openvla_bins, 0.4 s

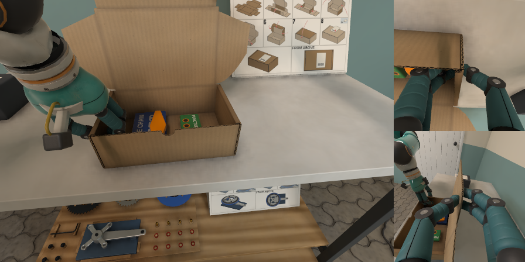R 19 -260 318, -97 23 6, -14 -78 60, 0, tips 0 -6 145, 12 10 147, -12 6 145. L -170 7 339, -6 49 87, -99 9 -12, 3, tips 0 8 144, 12 -12 146, -12 -12 146. Base. Head -8 39. Camera 1046, 0 -78 -63

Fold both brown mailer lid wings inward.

129 134 125 187 128 134 0 128 128 128 128 127 127 128 129 129 128 128 128 128 128 128 0 128 128 128 128 128 128 128 128 128 128 128 128 128 128
